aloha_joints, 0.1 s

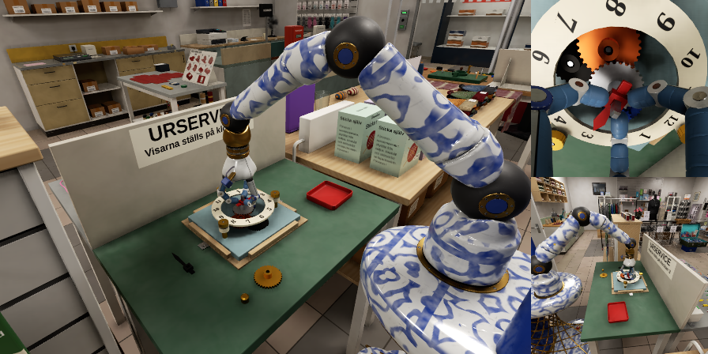R joints -25 43 -13 85 11 53 8, 571 147 70, 0 0 -100, 100 1 0, 20, tips 0 -20 133, 15 9 133, -15 8 132. Torso joints 524. Base. Camera 11 580 549, 63 -60 -49, -70 -72 -2
[-0.429, 0.748, -0.224, 1.489, 0.189, 0.928, 0.137, 0.14, 0.000, -0.020, 0.133, 0.015, 0.009, 0.133, -0.015, 0.008, 0.132, 0.524, 0.000, 0.000, 0.000]

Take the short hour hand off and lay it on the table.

[-0.429, 0.746, -0.225, 1.490, 0.189, 0.929, 0.137, 0.13, 0.000, -0.020, 0.132, 0.015, 0.008, 0.133, -0.016, 0.008, 0.132, 0.524, 0.000, 0.000, 0.001]
